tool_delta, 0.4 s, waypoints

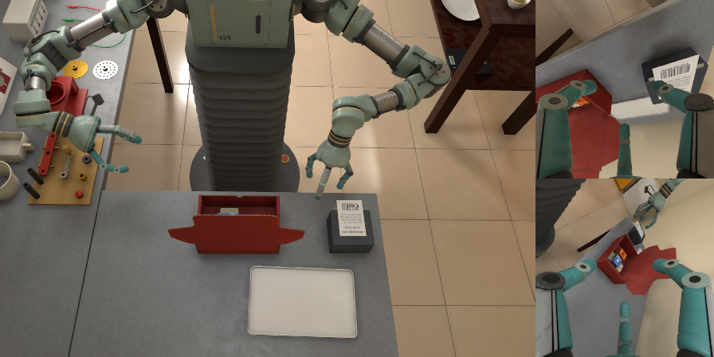R -324 963 598, 88 47 -11, 15 -48 -87, 89, tips 0 -53 147, 45 26 147, -45 26 147. L 197 1087 568, -16 91 -38, 97 21 10, 88, tips 0 52 147, 45 -26 147, -45 -26 147. Base. Camera 1236, 3 88 47, 100 -4 0

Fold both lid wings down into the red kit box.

R455608569500500500501t500500500i500500500m500500500 L444475497521524463501t500500500i500500500m500500500 B500500500
